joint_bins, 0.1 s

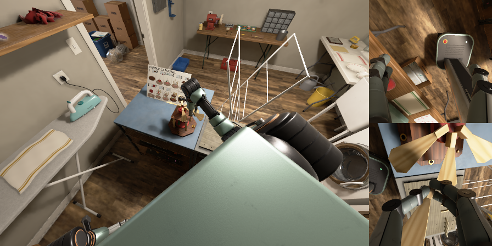R joints 13 24 101 14 -110 60, 480 -402 1071, 6 -19 -98, 51 -84 19, 0, tips 0 -10 145, 12 6 146, -12 9 147. L joints -35 5 138 2 -103 92, 225 255 1011, 0 4 -100, -3 -100 -4, 126, tips 0 75 145, 12 -74 147, -12 -74 147. Torso joints 934. Base. Camera 109 -45 1684, 45 -35 -82, -61 -79 0

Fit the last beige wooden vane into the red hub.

134 122 124 117 128 148 0 128 127 129 128 129 127 128 129 128 128 128 128 128 128 128 255 128 128 128 128 128 128 128 128 128 128 128 128 128
